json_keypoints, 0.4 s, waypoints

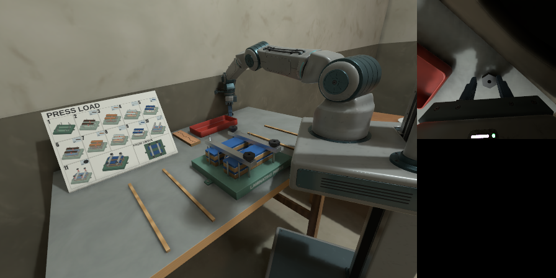R 605 -448 20, 0 0 -100, 32 -95 0, 44. Base. Camera 139 666 404, 46 -78 -42, -88 -46 -10
{"arm": {"points": [604.7, -448.4, 140.2, 594.4, -417.5, 20.3, 614.8, -478.6, 20.1]}, "base": [0.0, 0.0, 0.000]}

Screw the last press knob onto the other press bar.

{"arm": {"points": [604.9, -448.5, 145.4, 599.0, -430.9, 25.5, 610.5, -465.3, 25.4]}}
